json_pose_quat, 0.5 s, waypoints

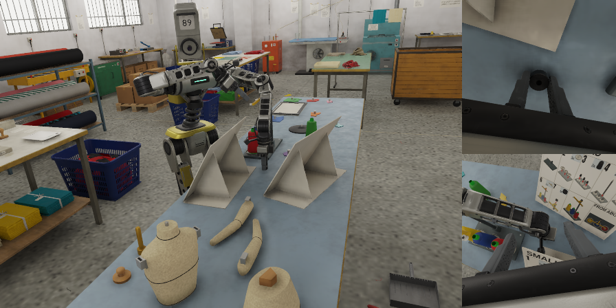R 487 -11 375, 37 60 -71, 85 -52 1, 75. L 521 66 15, 0 0 -100, -56 83 0, 28. Base. Camera 1668 -1010 712, -74 56 -37, 62 78 -6
{"right": {"position": [0.487, -0.011, 0.375], "rotation": [0.184, -0.807, -0.451, -0.334], "gripper": 0.075}, "left": {"position": [0.521, 0.066, 0.015], "rotation": [0.001, 0.294, -0.956, 0.000], "gripper": 0.028}, "base": [0.000, 0.000, 0.000]}

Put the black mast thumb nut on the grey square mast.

{"left": {"position": [0.515, 0.073, 0.088], "rotation": [0.001, 0.297, -0.955, 0.000], "gripper": 0.000}}
